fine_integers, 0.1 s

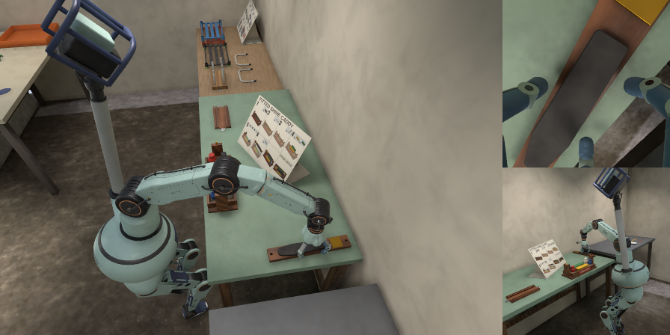R 515 -388 39, 1 -1 -100, -29 -96 1, 87, tips 0 -52 146, 44 26 147, -45 26 147. Base. Camera 35 -799 1139, 31 61 -73, 89 -46 -1
51537,-38765,3905,30960,-4596,247,8718,0,-5187,14641,4447,2566,14680,-4462,2581,14659,0,0,0

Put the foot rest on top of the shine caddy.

51385,-38798,1905,31003,-4723,21,8723,0,-5163,14622,4457,2638,14664,-4475,2565,14641,-13,-7,1
